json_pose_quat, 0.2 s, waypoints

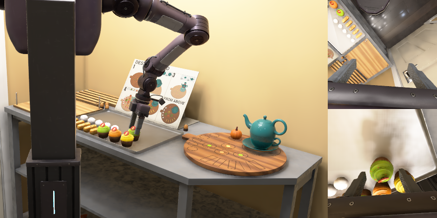R 311 -300 56, -5 24 -97, -98 -21 0, 70. L 513 189 591, 0 0 -100, 0 100 0, 110. Base. Camera -1384 -116 665, 94 -17 -29, -16 -99 5
{"right": {"position": [0.311, -0.300, 0.056], "rotation": [0.076, -0.772, 0.623, 0.097], "gripper": 0.070}, "left": {"position": [0.513, 0.189, 0.591], "rotation": [0.001, 0.000, -1.000, -0.001], "gripper": 0.110}, "base": [0.000, 0.000, 0.000]}

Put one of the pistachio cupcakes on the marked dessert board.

{"right": {"position": [0.312, -0.300, 0.040], "rotation": [0.078, -0.772, 0.623, 0.094], "gripper": 0.067}, "left": {"rotation": [0.000, 0.000, -1.000, 0.000]}}
